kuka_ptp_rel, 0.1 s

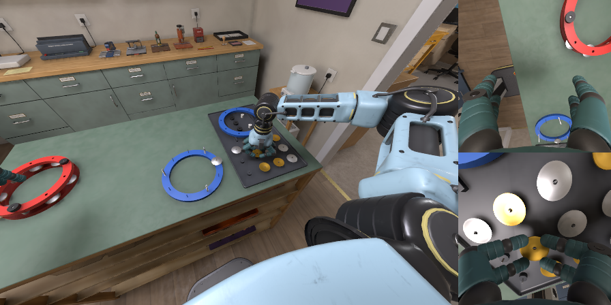R joints 109 70 -120 112 -89 76 -15, 432 -315 18, 0 0 -100, -57 -82 0, 14, tips 19 -15 108, 19 15 108, -19 15 108, -19 -15 108. L joints 125 70 -107 104 -75 102 21, 437 342 199, 0 0 -100, 98 -21 0, 112, tips 19 66 131, 19 -66 131, -19 -66 131, -19 66 131. Torso joints 680. Base. Head -26 49. Camera 123 -34 497, 59 -29 -76, -44 -90 0

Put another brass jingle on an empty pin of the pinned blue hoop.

R: PTP_REL {A1 0.70, A2 -1.52, A3 1.15, A4 1.13, A5 1.12, A6 1.16, A7 2.46}
R: GRIP(0.0)
